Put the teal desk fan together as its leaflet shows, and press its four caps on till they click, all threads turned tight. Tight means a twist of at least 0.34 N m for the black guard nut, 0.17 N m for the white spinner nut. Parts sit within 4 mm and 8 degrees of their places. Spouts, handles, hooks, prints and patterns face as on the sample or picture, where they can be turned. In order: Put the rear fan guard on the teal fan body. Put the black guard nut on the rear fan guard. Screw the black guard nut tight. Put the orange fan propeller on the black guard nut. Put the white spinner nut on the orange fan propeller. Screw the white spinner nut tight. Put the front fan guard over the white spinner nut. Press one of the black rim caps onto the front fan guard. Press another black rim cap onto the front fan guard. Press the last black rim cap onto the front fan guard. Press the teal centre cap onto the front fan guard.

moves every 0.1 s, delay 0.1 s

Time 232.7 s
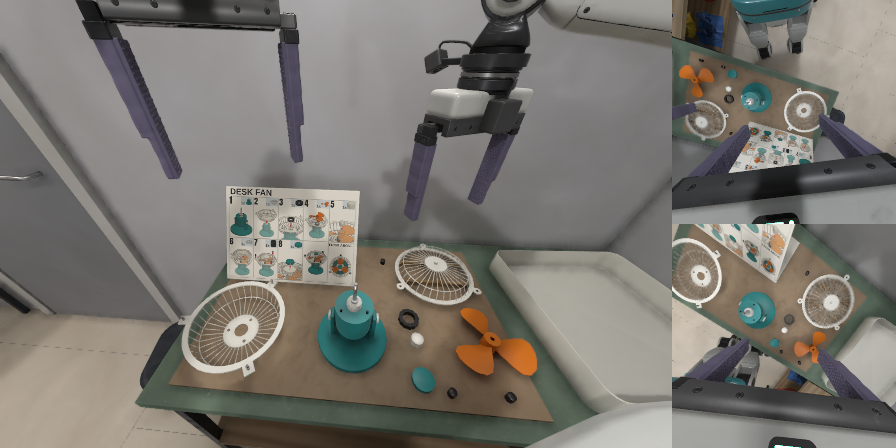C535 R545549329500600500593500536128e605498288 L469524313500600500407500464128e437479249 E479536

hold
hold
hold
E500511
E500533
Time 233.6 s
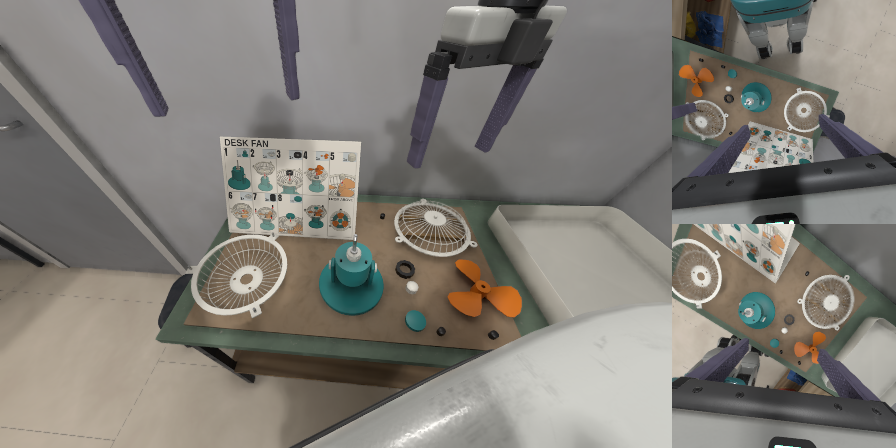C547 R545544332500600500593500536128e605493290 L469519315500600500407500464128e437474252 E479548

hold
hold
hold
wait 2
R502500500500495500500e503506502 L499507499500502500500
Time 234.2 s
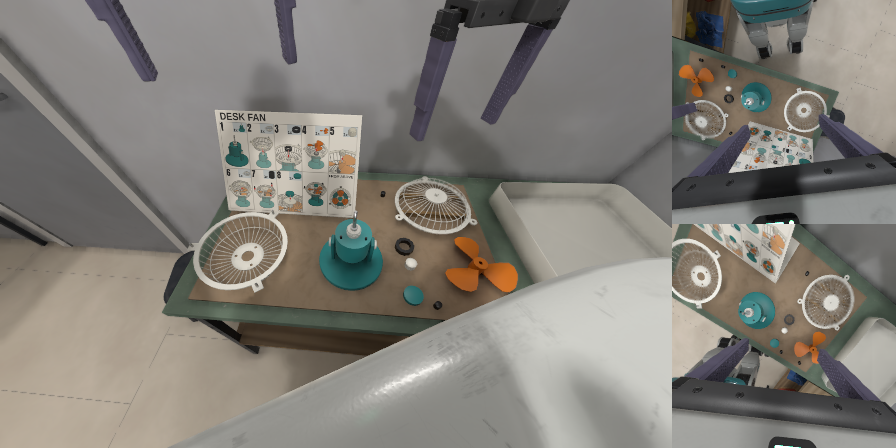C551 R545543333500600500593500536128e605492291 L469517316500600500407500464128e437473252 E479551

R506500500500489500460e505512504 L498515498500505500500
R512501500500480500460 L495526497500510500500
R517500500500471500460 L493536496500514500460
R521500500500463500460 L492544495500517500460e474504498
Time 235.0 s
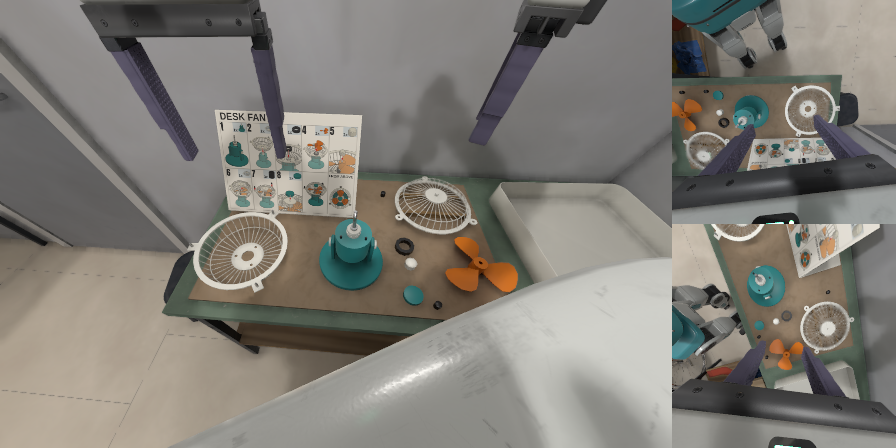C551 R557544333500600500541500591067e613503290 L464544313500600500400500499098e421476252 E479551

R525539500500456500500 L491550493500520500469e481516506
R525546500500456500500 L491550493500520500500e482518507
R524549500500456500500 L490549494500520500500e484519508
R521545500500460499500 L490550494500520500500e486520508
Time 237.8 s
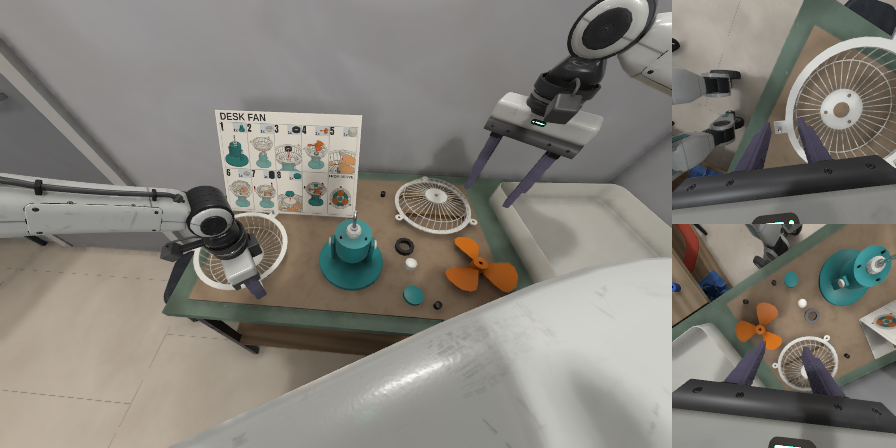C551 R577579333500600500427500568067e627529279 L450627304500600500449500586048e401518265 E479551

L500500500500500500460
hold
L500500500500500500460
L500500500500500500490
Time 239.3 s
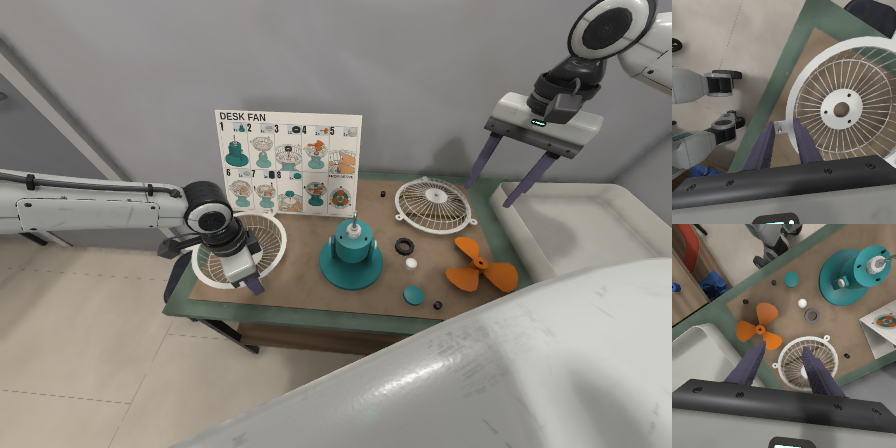C551 R577579333500600500427500568067e627529279 L450624304500600499449501586034e401517265 E479551

L500477501
L500485501
L500493501
L500497500
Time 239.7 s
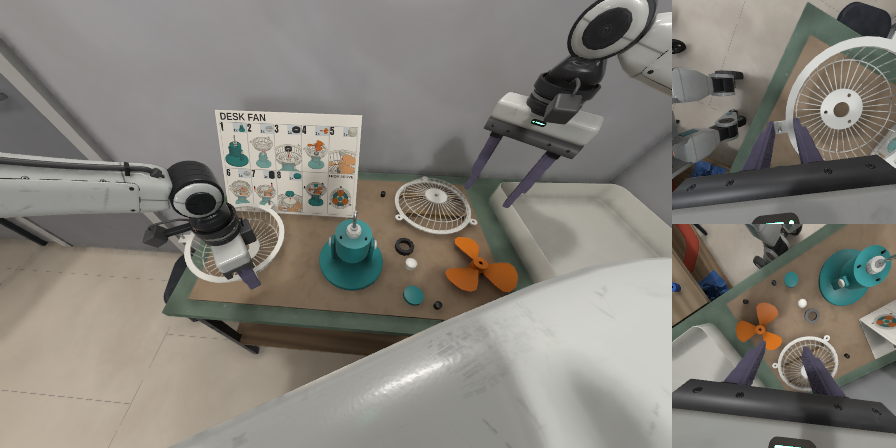C551 R577579333500600500427500568067e627529279 L450616304500600499449501586034e399513263 E479551

hold
L500499500502500501500
hold
hold
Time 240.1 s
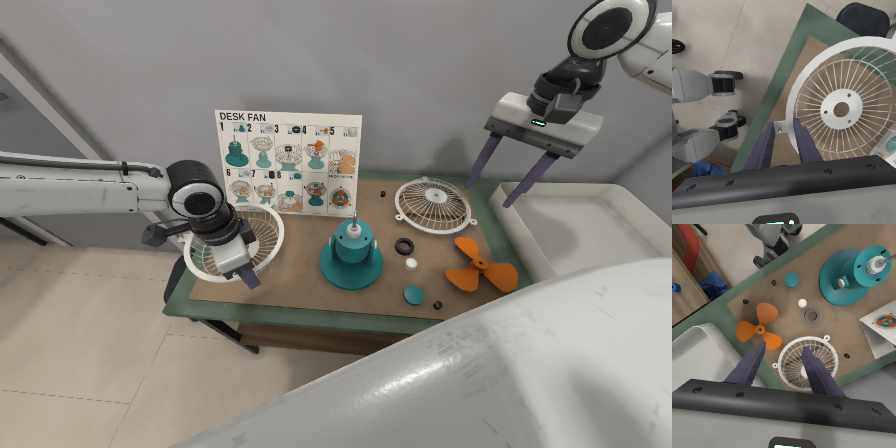C551 R577579333500600500427500568067e627529279 L450616304500600500449500586034e399512263 E479551

L502494501501503500500
L504485502501507500500e503491499
L508471504501514501500e505485498
L513459505501520501500e507482498
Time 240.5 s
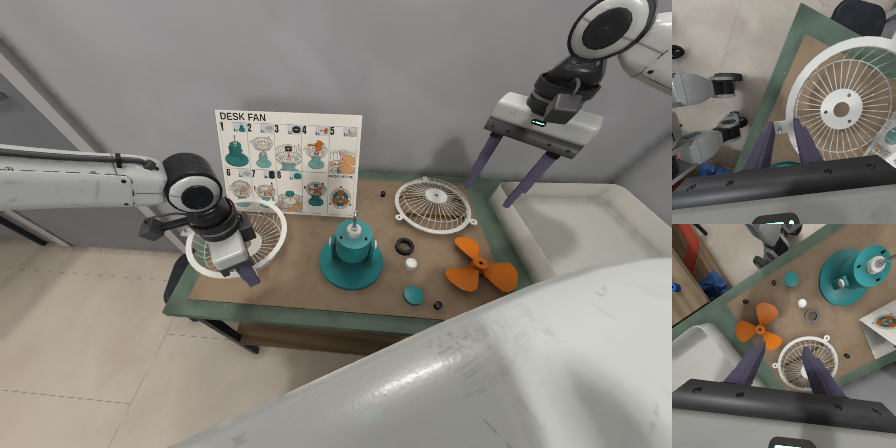C551 R577579333500600500427500568067e627529279 L452612304500600500456500590034e399511262 E479551

L516449506501525501500e508479497
L517443506501527501500e509479497
L518441507501528501500e511480498
L519444507500529501500e513483500
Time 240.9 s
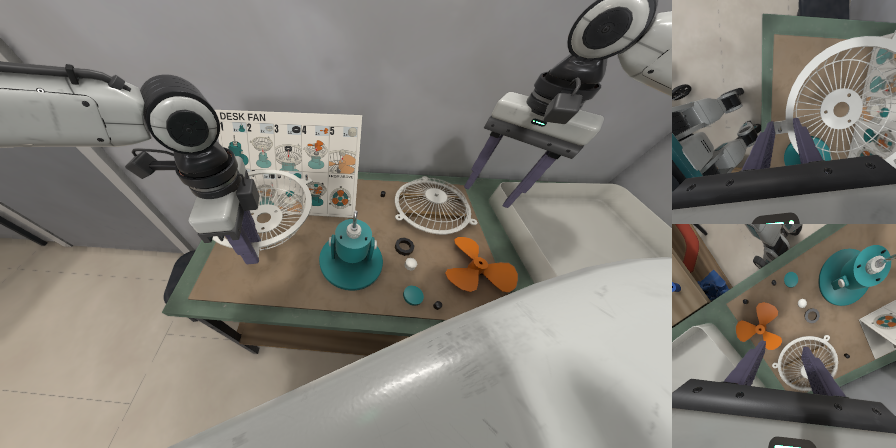C551 R577579333500600500427500568067e627529279 L459589307499600500493500600033e402503261 E479551

L519453506500529500500e514486502
L518465506501529500500e513491503
L518479507502529500500e514497506
L519491507501529500500e514502509
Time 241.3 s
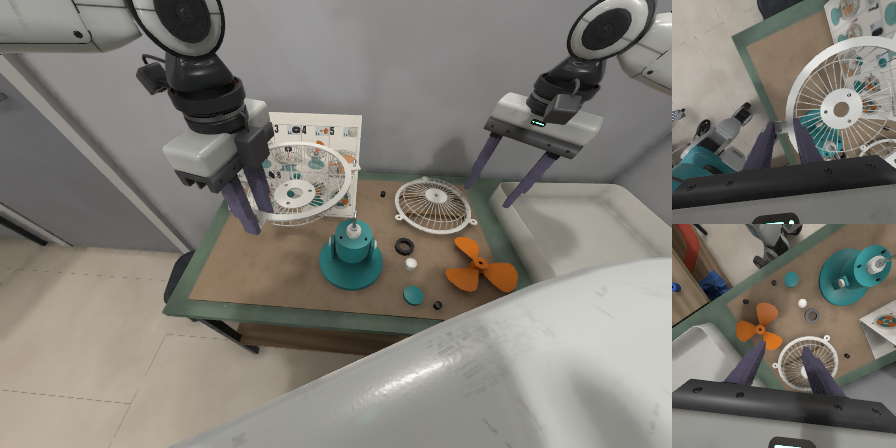C551 R577579333500600500427500568067e627529279 L467571309499600500537500593033e408497262 E479551

L519497507501529500500e514505510
L518499507501529500500e513505509
L518501507502528500500e512507509
L517504506502525499500e510507508
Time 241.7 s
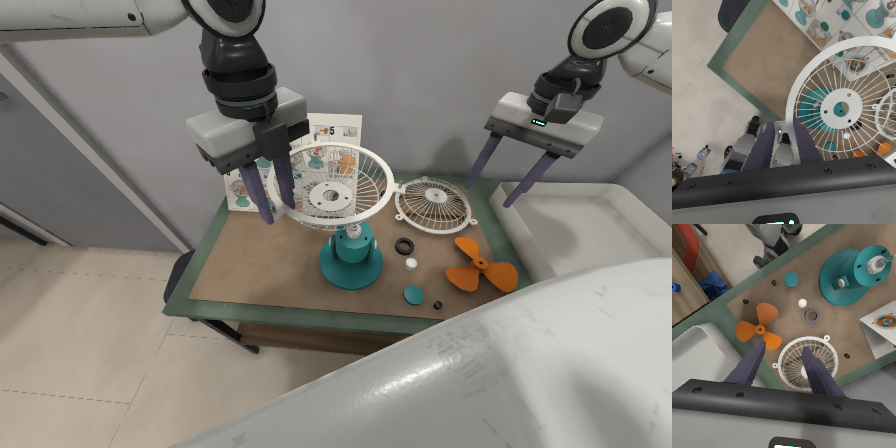C551 R577579333500600500427500568067e627529279 L475569312499600500574501568033e415499266 E479551

L513513505501520499500e508509507
L509522504501515499500e505513508
L505530502501508499500e501515507
L502532501501503499500e499515506
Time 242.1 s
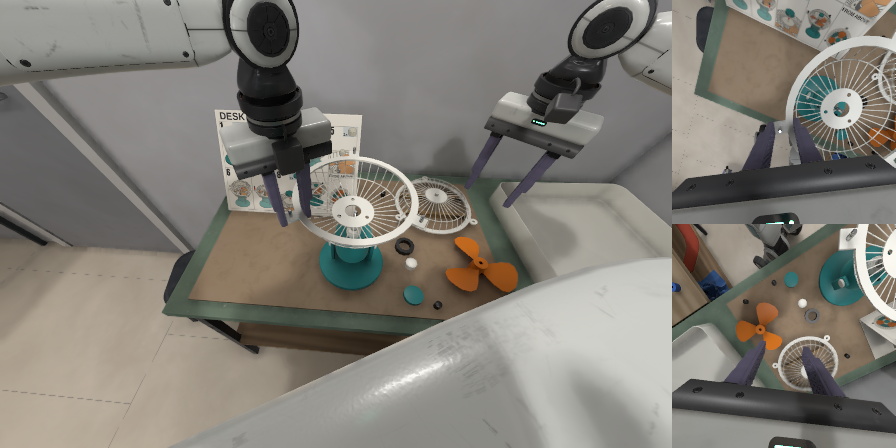C551 R577579333500600500427500568067e626529279 L480577314499600501590501544033e419503270 E479551

L501526500e498512504
L501515500e498508502
L500506499e498505501
Le499501500
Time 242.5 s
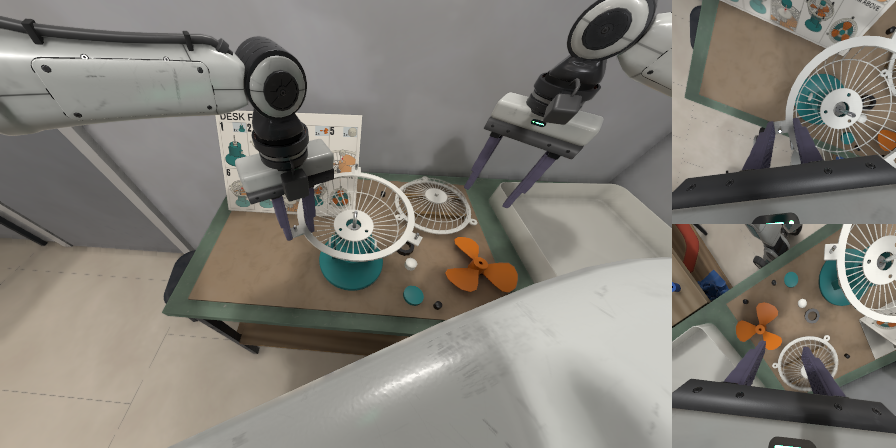C551 R577579333500600500427500568067e627529279 L480587314498600501590501543033e419508272 E479551

L500499500
hold
L500500501500500498500
L501501501500501498500
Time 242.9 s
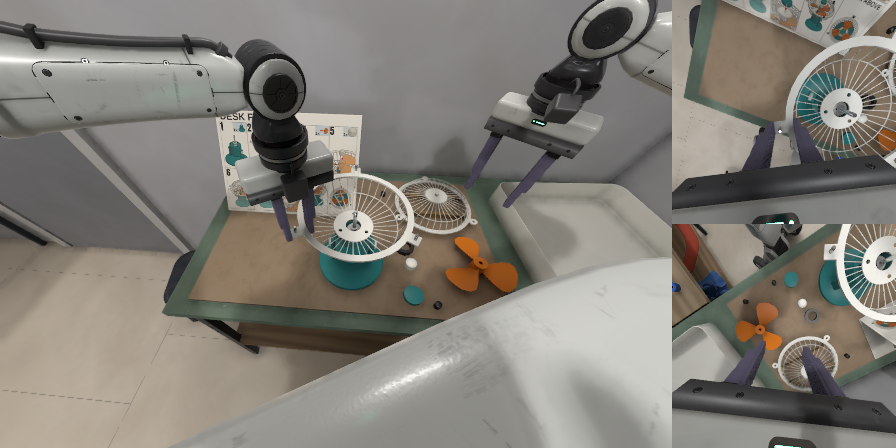C551 R577579333500600500427500568067e627529279 L480587314499600501590501543033e419509272 E479551

L501502501500501498500
L501503501
L501504501
L501504500500500499500
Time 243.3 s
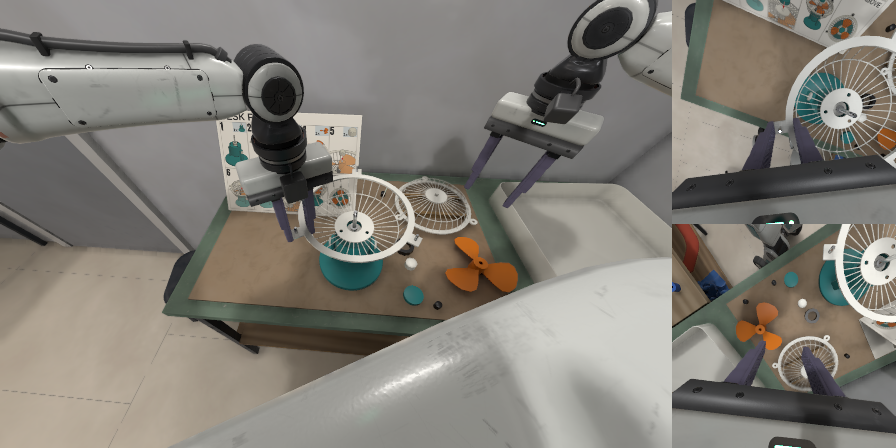C551 R577579333500600500427500568067e627529279 L480588314500600500591500542033e418510272 E479551

L500504500
L500504500
L500504500e500499500
L501504500
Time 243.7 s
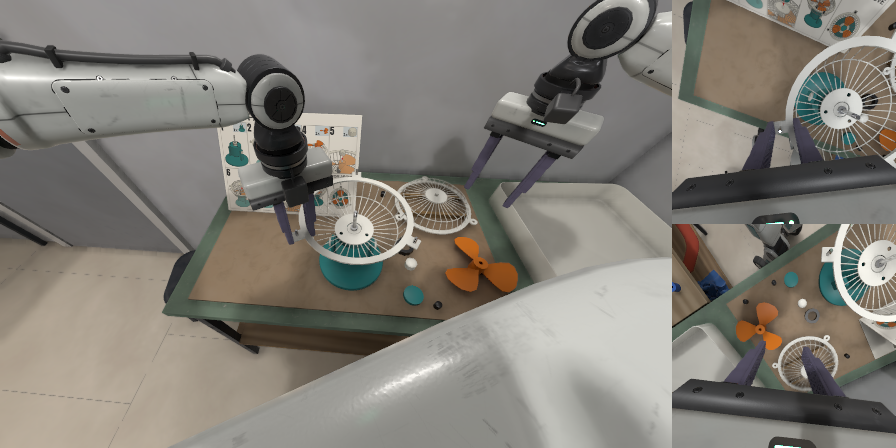C551 R577579333500600500427500568067e627529279 L480590314500600500591500543033e418512273 E479551

L501504500
L500505500
L500505500
L500504500
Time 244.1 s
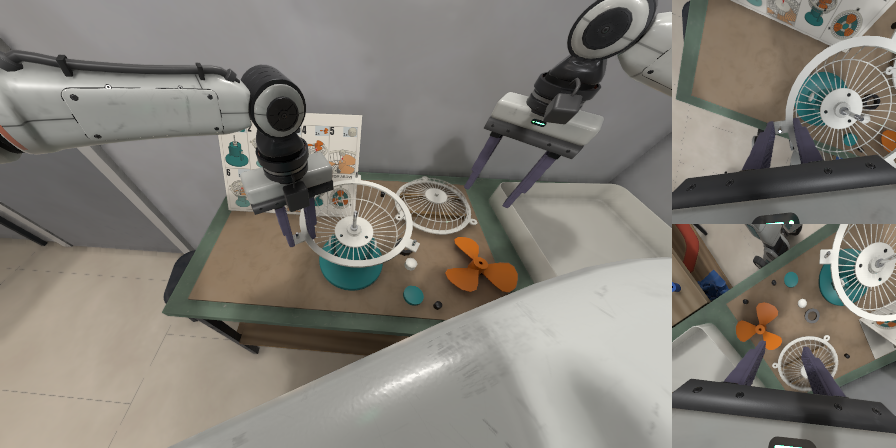C551 R577579333500600500427500568067e627529279 L480593314500600500591500542033e419512273 E479551

L501504500
hold
L500500500
hold
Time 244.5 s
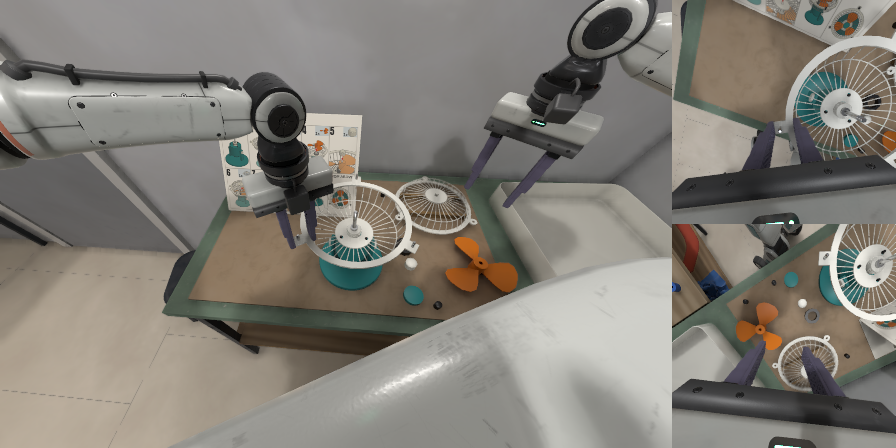C551 R577579333500600500427500568067e627529279 L481594314501600500591499542033e419513273 E479551

hold
L500500500500500500515
hold
hold
hold
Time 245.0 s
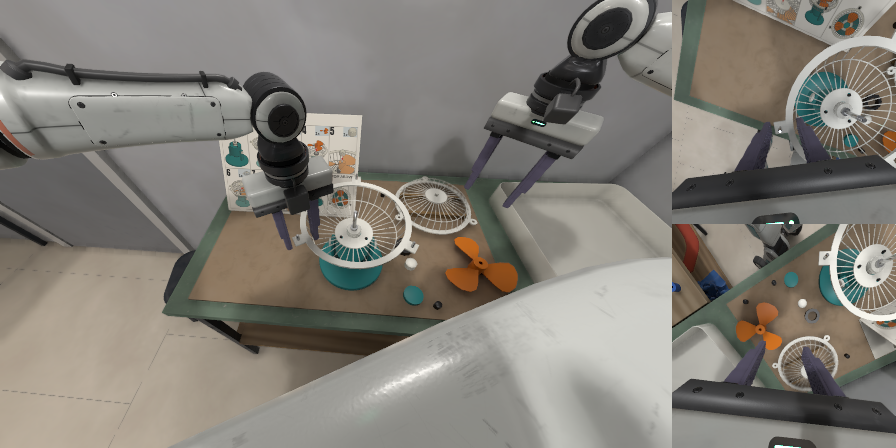C551 R577579333500600500427500568067e627529279 L481594314500600500591500542048e419513273 E479551

hold
hold
R497502501 L500494500
R494506501 L500487500
R488515502499500501500 L497477499
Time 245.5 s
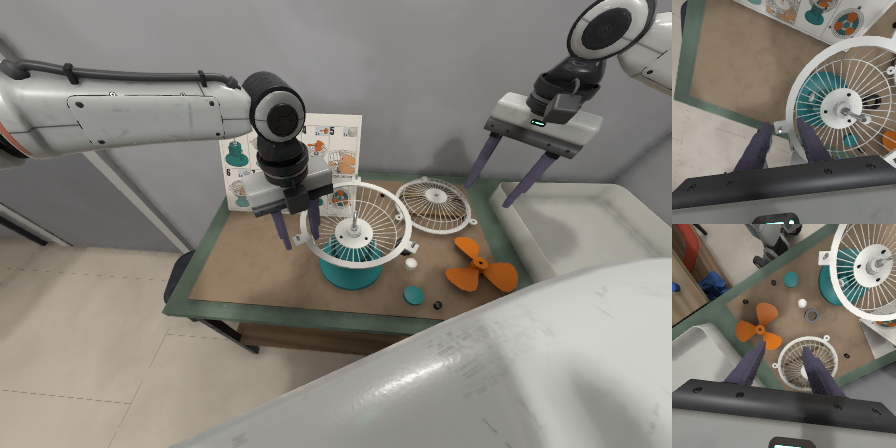C551 R577579333500600500427500569067e626529279 L481594314501600500591499542048e418513273 E479551

R483525504498500502500 L493472496e494484493
R479536505498500502500 L484478491e485485489
R476544505498500502500e490497517 L475488486e476491486
R474548505498500502500e488500520 L465495481e467495481
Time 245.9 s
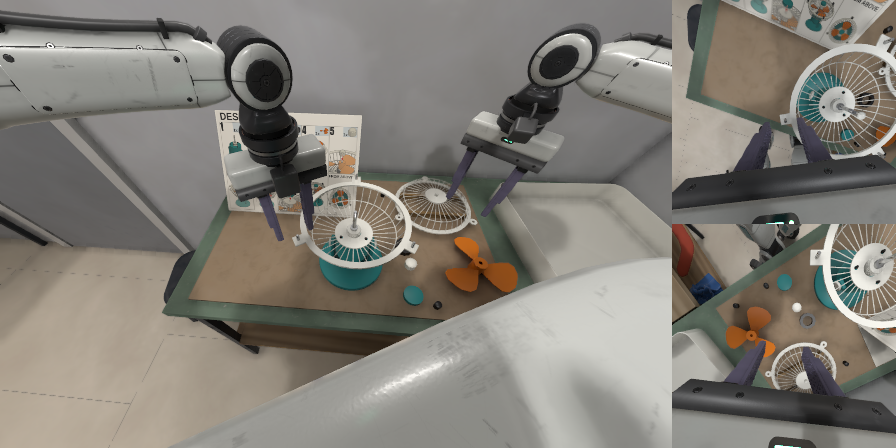C551 R570590334498600498427500569067e624526283 L477583312501600501591499542048e415507270 E479551

R474550505498500503500e485501522 L458498477e461497476
R474550506498500503500 L455500475e460500473
R475550506498500503500 L455501475e462501470
R477545505499500503500 L455501476499500501500e464502467
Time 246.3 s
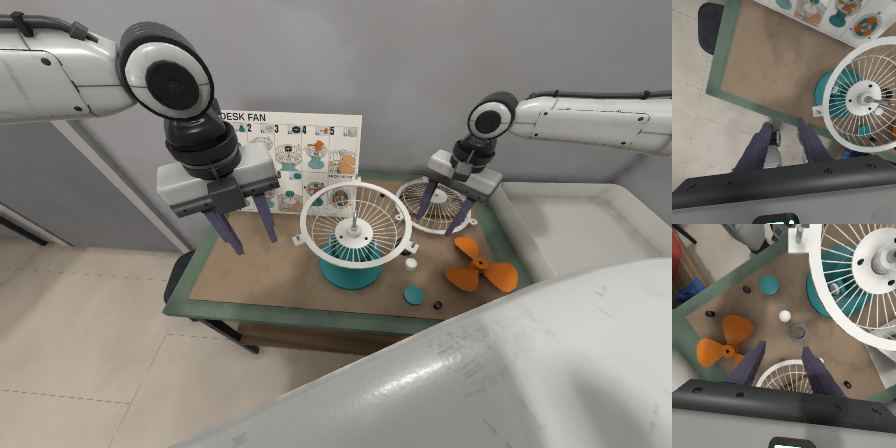C551 R558611337495600493427501568067e617526294 L460582303501600501591499542048e398506260 E479551

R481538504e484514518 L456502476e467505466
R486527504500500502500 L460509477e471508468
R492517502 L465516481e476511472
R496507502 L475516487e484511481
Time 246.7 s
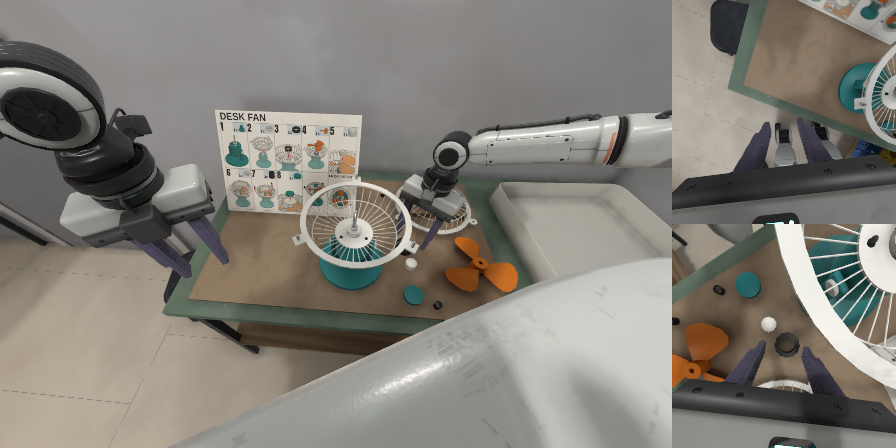C551 R550628338492599491427501568067e609530303 L441584293500600501591499542048e383508244 E479551

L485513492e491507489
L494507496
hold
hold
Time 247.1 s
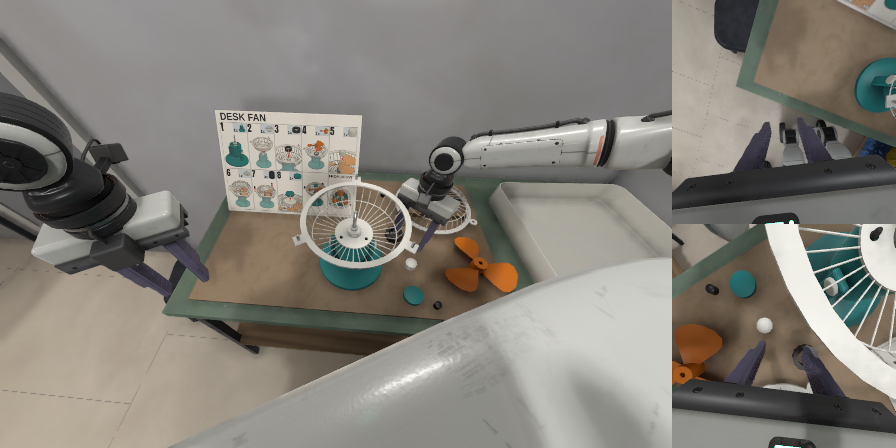C551 R549630338492599491427500568067e609530303 L434589288500600500591500542048e378511238 E479551

hold
R499493501500501500500
R498487503
R496484509500503500500
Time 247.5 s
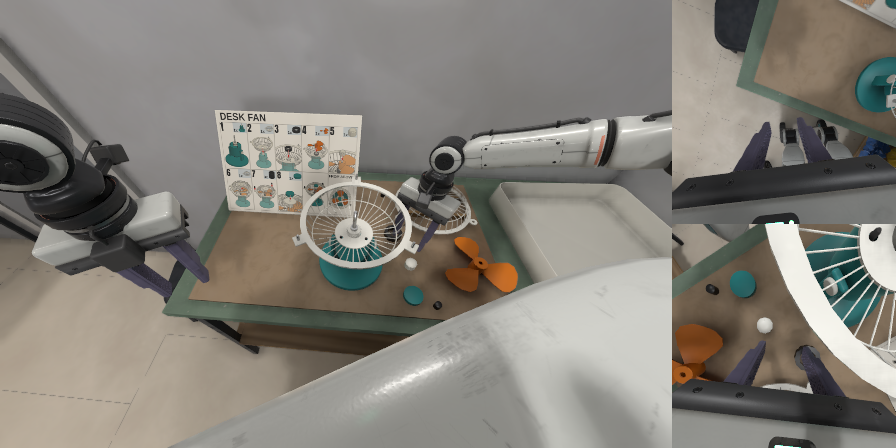C551 R549629339492599492427500569067e609530303 L434589288500600500591500542048e378511238 E479551

R493484516499507500500
R489490523499509500500
R487498525500510500500
R490509520500508500500
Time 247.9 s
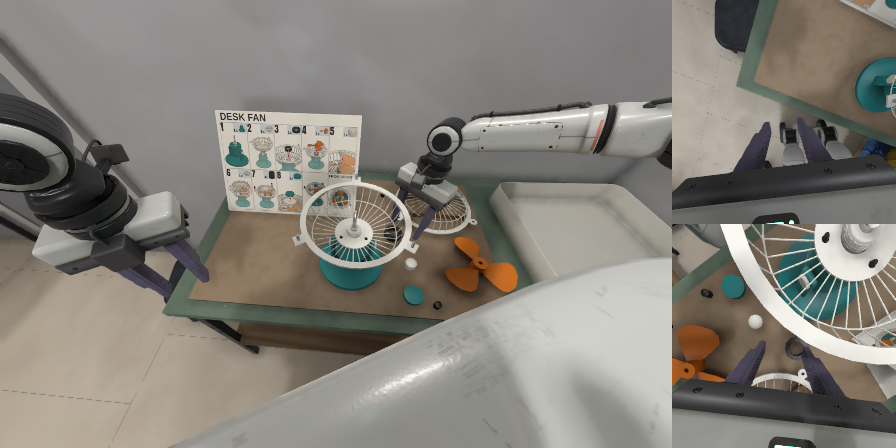C551 R547623344491599492433500574067e606528306 L434589288500600500591500542048e378511239 E479551

R494516512501505500500
R498517505 L500500500
R500513502
R500507501500500500500
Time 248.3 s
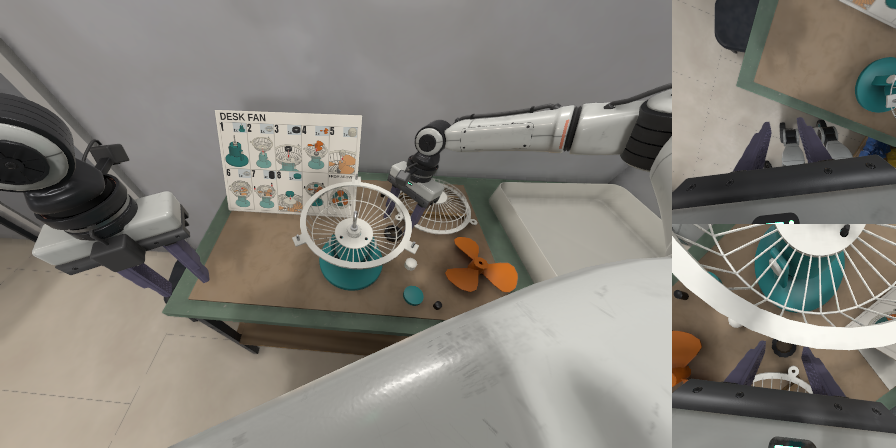C551 R543627351490599493440500580067e600531310 L434589288500600500591500542048e378511238 E479551

hold
R500500500
hold
hold
R500503500
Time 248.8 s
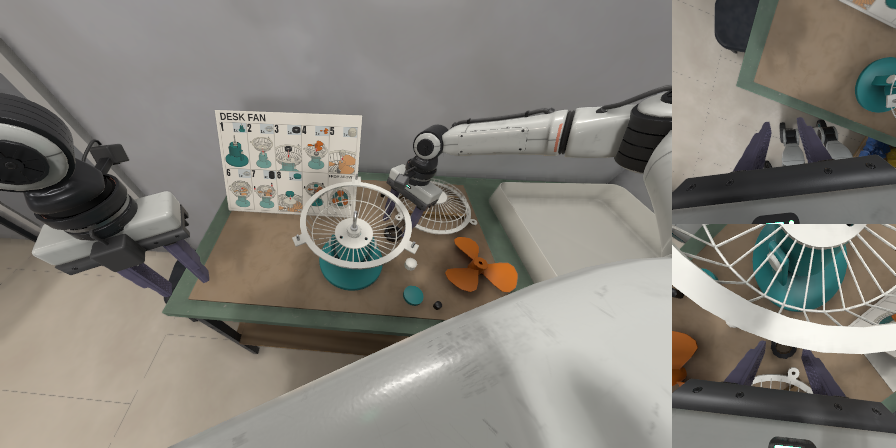C551 R543630351490599493440500580067e600531310 L434589288500600500591500542048e378511238 E479551

R501507500
R501512500
R500516500
R500514500e494503504
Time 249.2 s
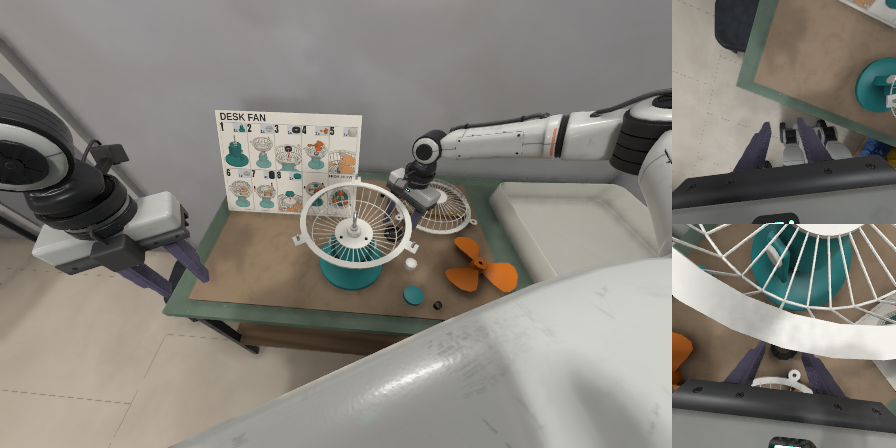C551 R543634351490599493440500580067e599533311 L434589288500600500591500542048e378511238 E479551

R500509500
R500504500
hold
hold
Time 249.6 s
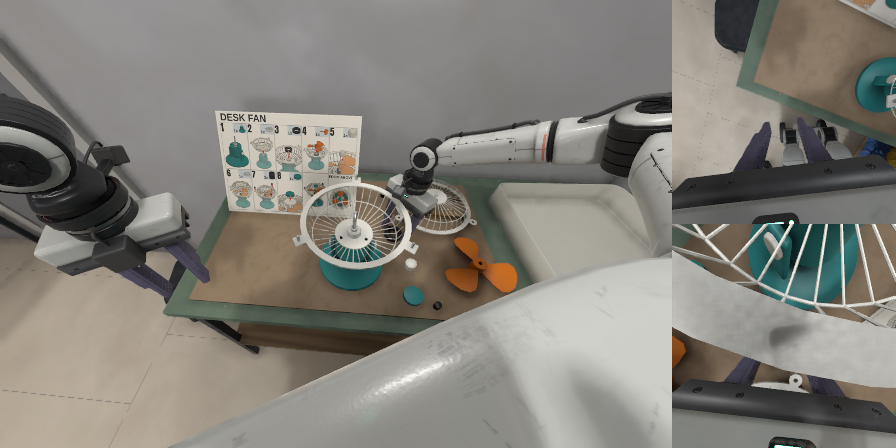C551 R543638351490599493440500580067e598534312 L434590288500600500591500542048e378511239 E479551

R500500500500500500460
R500500500500500500460
R500500500500500500460
hold
hold
R500500500500500500460
R500500500500500500490
R500500500500500500490
R500500500500500500490
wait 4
R500493500
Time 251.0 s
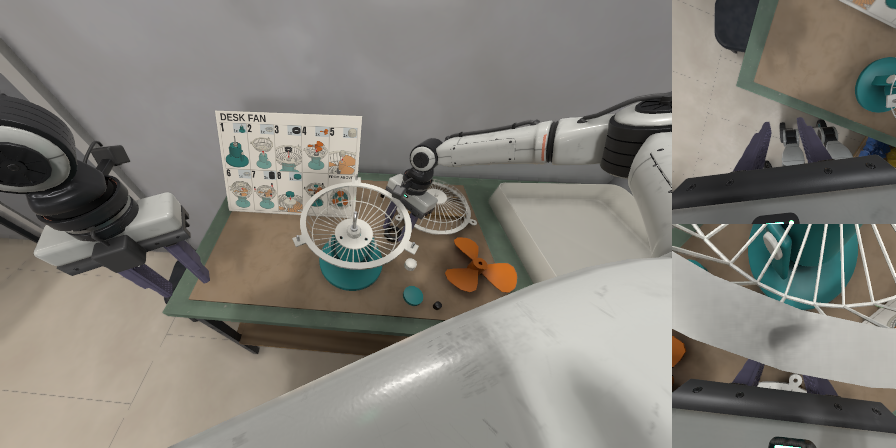C551 R543638351490599493440500580054e598534312 L434590288500600500591500542048e378511239 E479551

R500485500
R500472500
R500460500500499500500
R500449500500496500500
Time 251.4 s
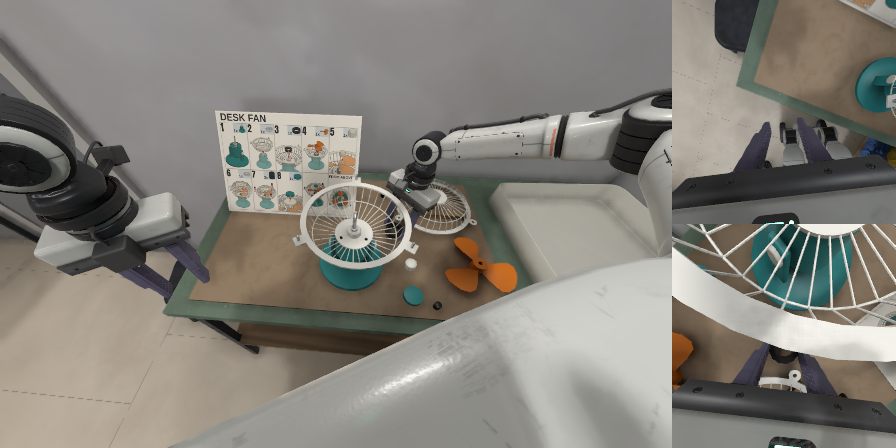C551 R543633351490599493440500580054e600532310 L434590288500600500591500542048e378511239 E479551

R500444500499491500500e506479494
R500441500499481500500
R499441499499472499500
R498442499500466499500
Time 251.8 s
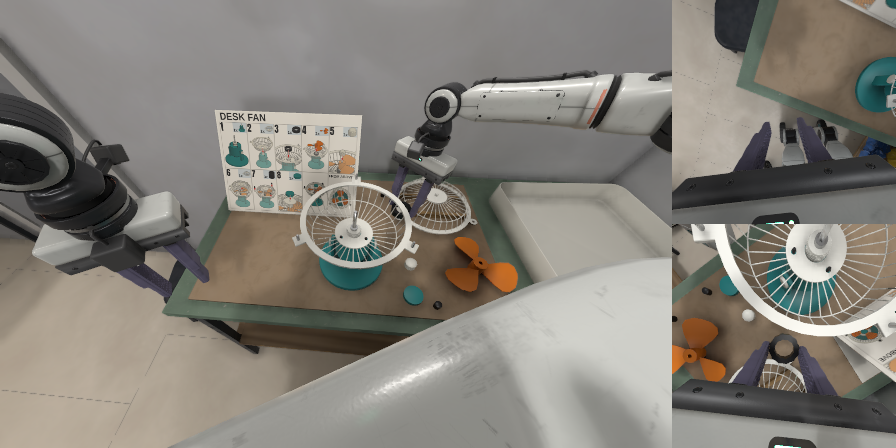C551 R543607351491599492429499570054e603523307 L434589288500600500591500542048e378511238 E479551

R495444497500462500500e490479503
R488452492499460500500
R479463486499459499500
R470478480500459500500
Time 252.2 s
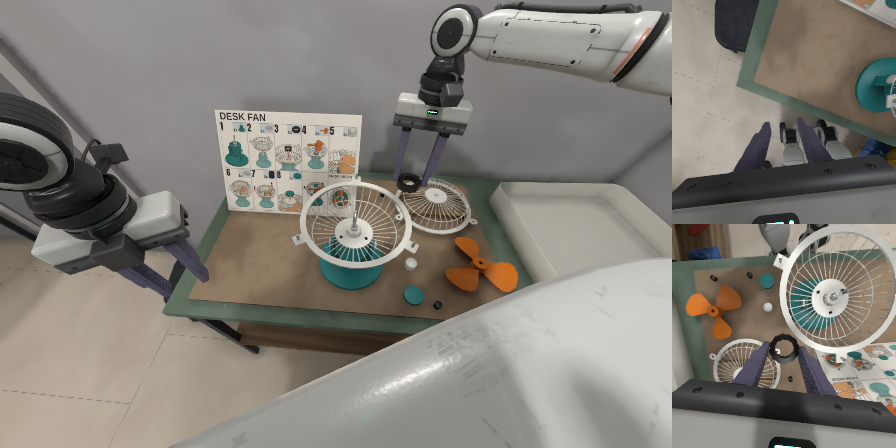C551 R541583350497599488402500522054e599515308 L434589288500600500591500542048e378511239 E479551

R464490475500460500500
R461497473499460500500e474490511
R460501474499460500500
R462506475500460501500
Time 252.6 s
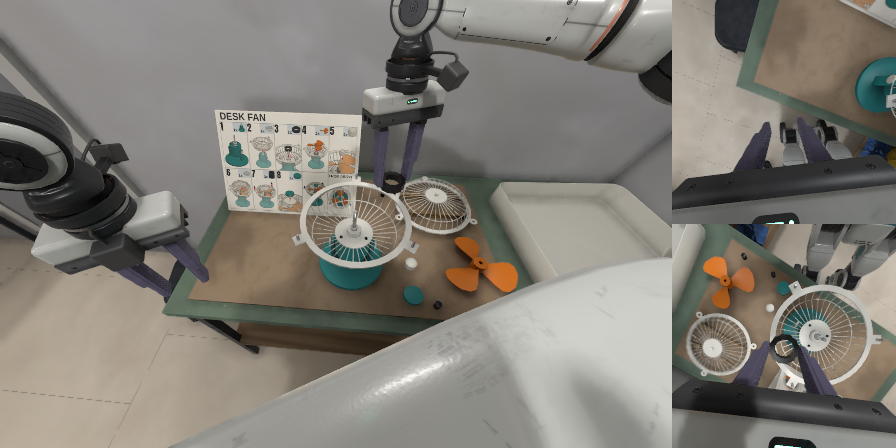C551 R526576340505599489408501461054e589511313 L434589288500600500591500542048e378511238 E479551

R467513477500461501500
R475523483499466501500e479506509
R483533489499473500500
R492538494500482500500
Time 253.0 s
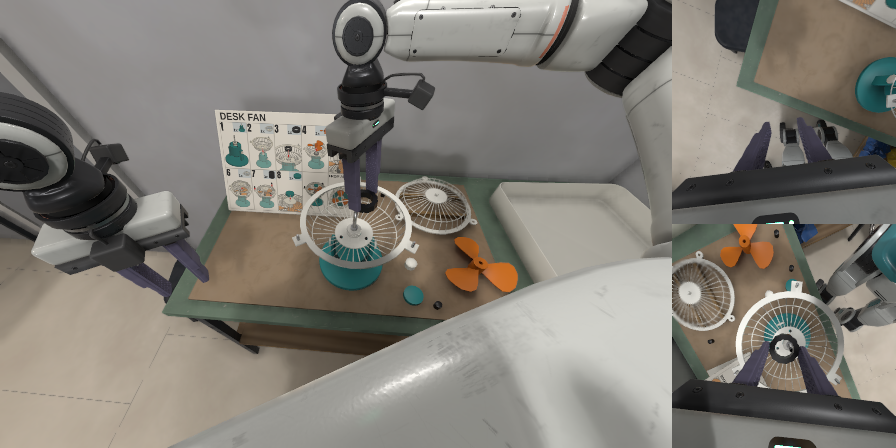C551 R512582330510599493444500417054e578512318 L434589288500600500591500542048e378511239 E479551

R498537498500490501500
R500527500500496501500
R500516501
R500507500
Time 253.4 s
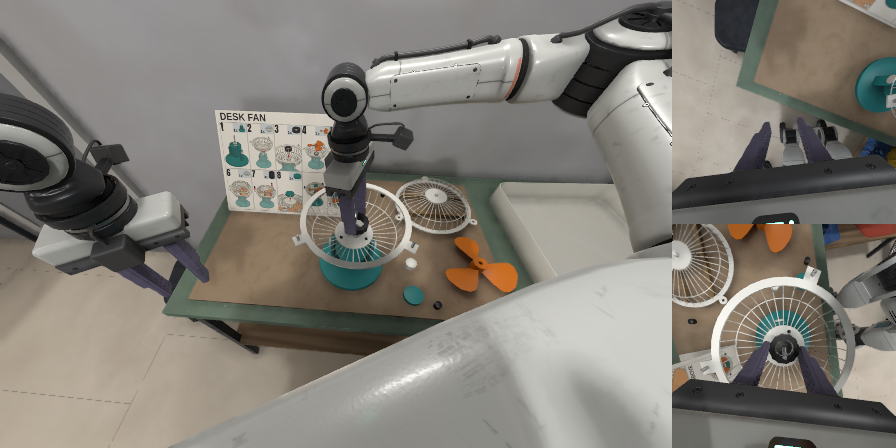C551 R510596328512599495461500408054e575518320 L434589288500600500591500542048e378511238 E479551

hold
hold
hold
R499500501
R498501501
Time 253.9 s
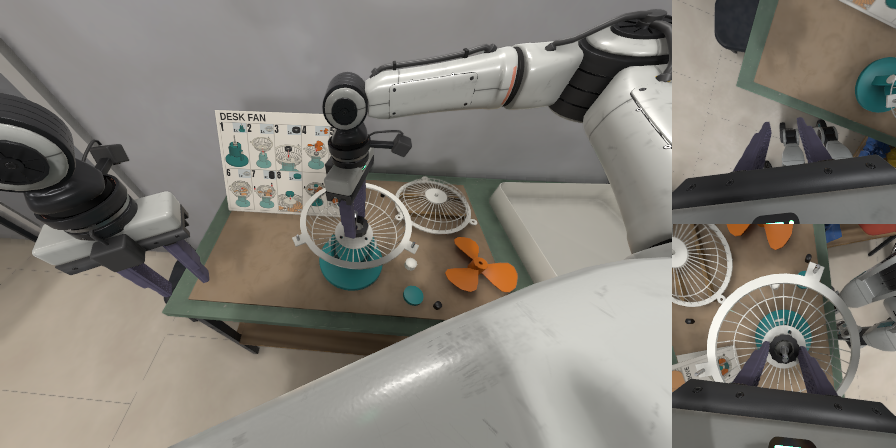C551 R510599328511599495461500408054e575519320 L434589288500600500591500542048e378511238 E479551

R498503500
R499504500
R500504500
R501505500
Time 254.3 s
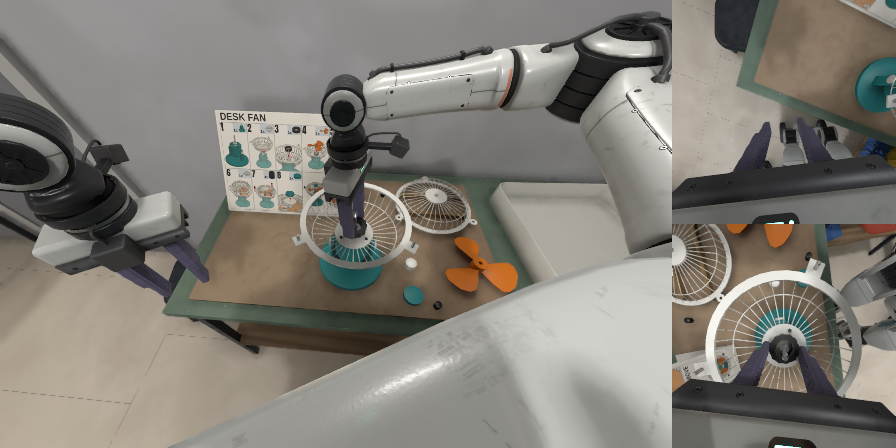C551 R509600329511599495460500408054e574520320 L434589288500600500591500542048e378511238 E479551

R501505501
hold
R502501501
Re501496499
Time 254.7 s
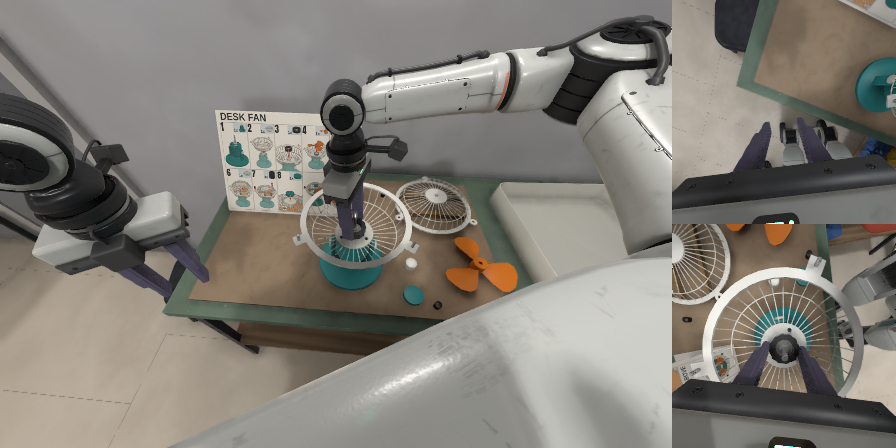C550 R509601329511599495460500408054e574521321 L434589288500600500591500542048e378511239 E479551

hold
hold
hold
R502501501500512500500
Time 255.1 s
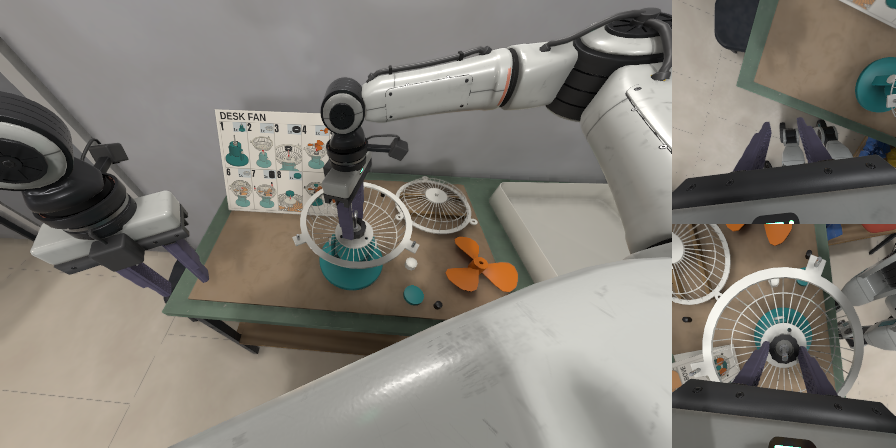C550 R509601329511599495460500408054e574519320 L434589288500600500591500542048e378511239 E479551

R502501501500526500500
R502501501500541500500
R502502501500552500500e508500498
R502502500500557500500
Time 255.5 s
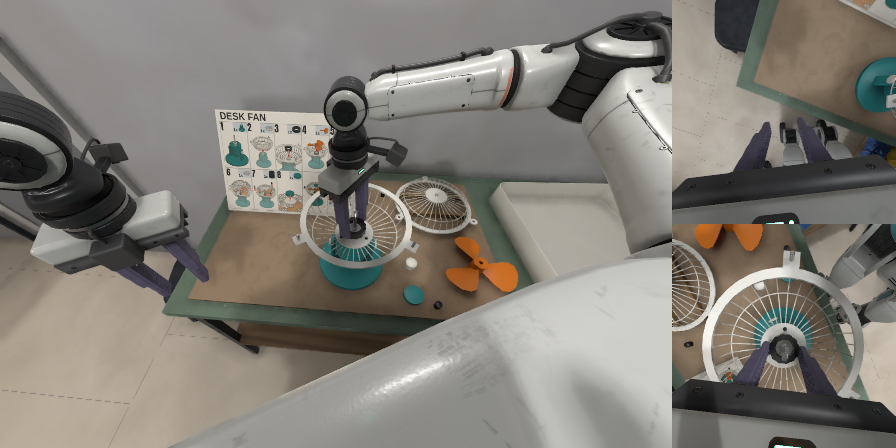C551 R509601329509599492431500428054e575520320 L434589288500600500591500542048e379511238 E479551

R502502500500558500500e513498496
R501502500500559500500
R501502500500559500500e516497494
R501502500500558500500
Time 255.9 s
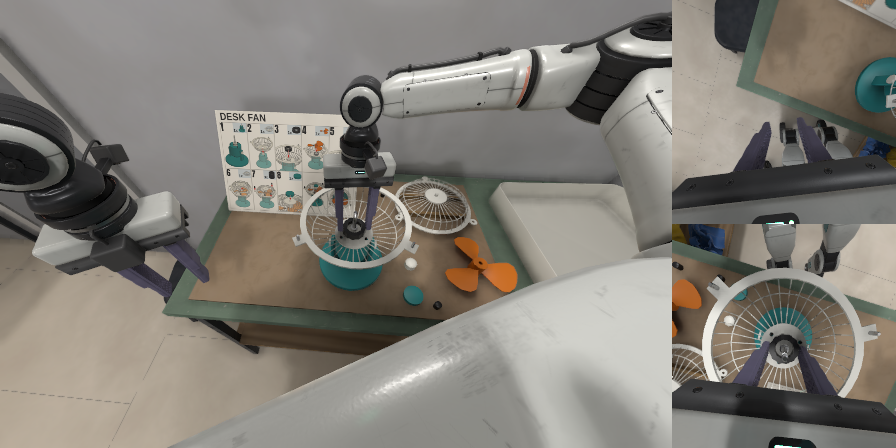C551 R509601329501599488400500494054e581520319 L434589288500600500591500542048e378511238 E479551

R500502500500558500500
R500502500500558500500e512495494
R499502500500558500500
R499502501500559500500
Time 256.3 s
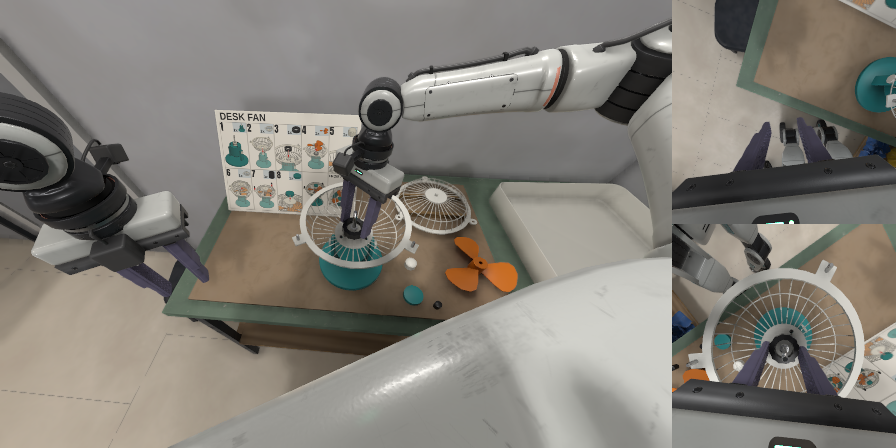C550 R509601329491599492431500573054e587518316 L434589288500600500591500542048e378511239 E479551

R499502501500559500500e504493497
R499502501500558500500
R499502502500558500500
R499501502500558500500e491492502
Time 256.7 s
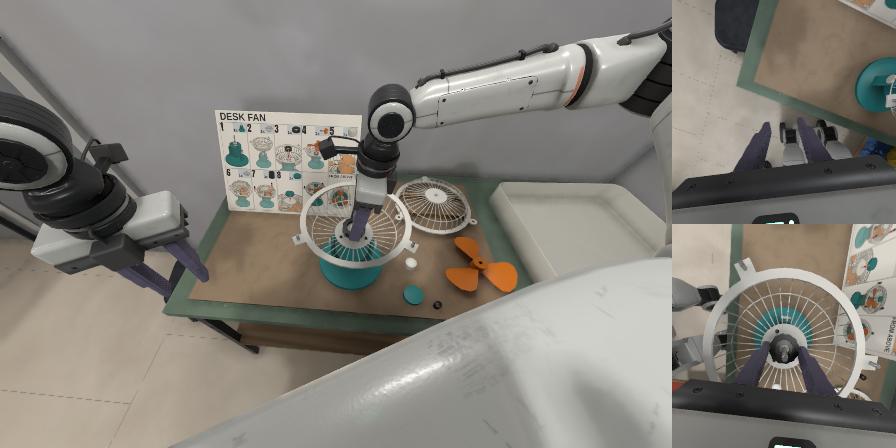C550 R509601328488599503522500598054e589515315 L434589289500600500591500542048e378511239 E479551

R499501503500558500500
R499501503500559500500e485491504
R499501503500559500500
R499501504500559500500
